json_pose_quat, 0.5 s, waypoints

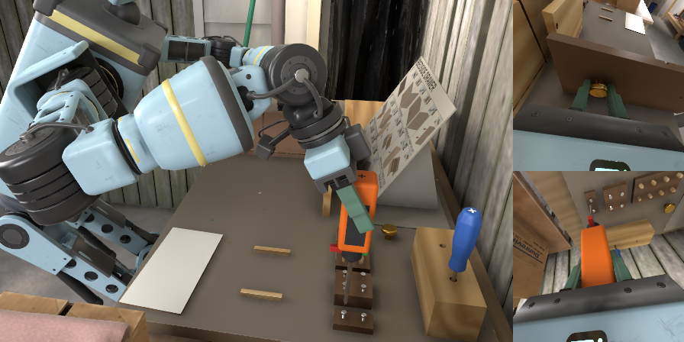R 502 -606 234, 47 -16 -87, 31 95 0, 42. L 545 23 96, -25 -83 -50, -96 29 0, 30. Base. Camera 298 -1073 551, 11 88 -46, 99 -13 0
{"right": {"position": [0.502, -0.606, 0.234], "rotation": [0.252, 0.152, 0.955, -0.043], "gripper": 0.042}, "left": {"position": [0.545, 0.023, 0.096], "rotation": [0.401, 0.515, -0.697, 0.296], "gripper": 0.030}, "base": [0.000, 0.000, 0.000]}

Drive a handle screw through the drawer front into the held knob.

{"right": {"position": [0.502, -0.606, 0.229], "rotation": [0.251, 0.150, 0.956, -0.036], "gripper": 0.032}, "left": {"position": [0.544, 0.023, 0.097], "rotation": [0.406, 0.514, -0.695, 0.298], "gripper": 0.000}}
